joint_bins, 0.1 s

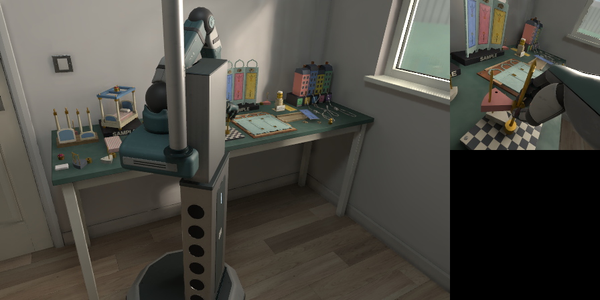R joints 106 40 125 -39 33, -64 -539 904, 22 -42 -88, -66 -73 19, 13, tips 16 30 124, 22 57 125, 5 59 126. Torso joints 672. Base. Camera -376 964 1479, 19 -87 -45, -97 -23 3

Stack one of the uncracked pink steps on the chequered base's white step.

128 132 126 125 128 0 128 128 128 128 128 128 128 128 128 128 128 128 128
